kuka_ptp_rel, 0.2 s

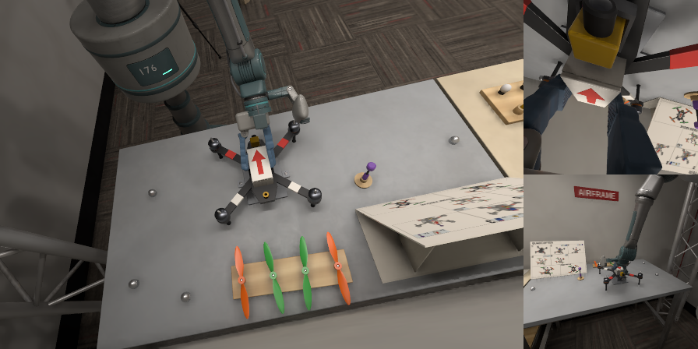R joints -27 61 106 54 -39 -13, 648 177 97, 70 -20 -68, 28 96 1, 58. Torso joints 338. Base. Camera 968 73 684, -45 10 -89, 45 89 -12

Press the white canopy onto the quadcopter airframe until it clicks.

PTP_REL {A1 -0.02, A2 -0.73, A3 0.62, A4 0.07, A5 0.00, A6 -0.06}
GRIP(48.1)
